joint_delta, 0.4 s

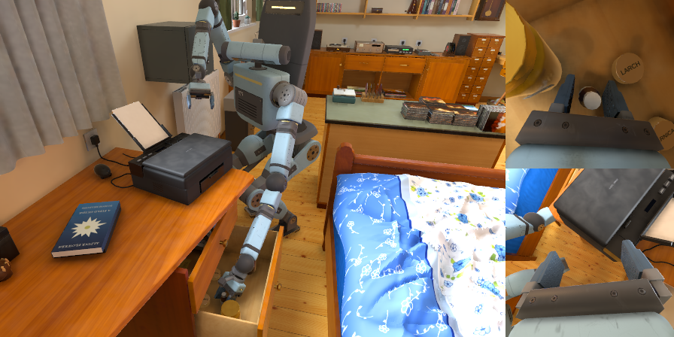R joints 156 -6 -138 114 69 12 -107, 461 125 674, 25 68 -69, 97 -23 12, 94. L joints 27 21 25 33 40 -32 131, 652 663 36, 66 10 -74, 14 -99 0, 47. Torso joints 96. Camera 978 1384 1102, -47 -73 -50, -85 53 1

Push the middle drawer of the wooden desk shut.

R498502501501501497498500 L471500483565481473556500 T501
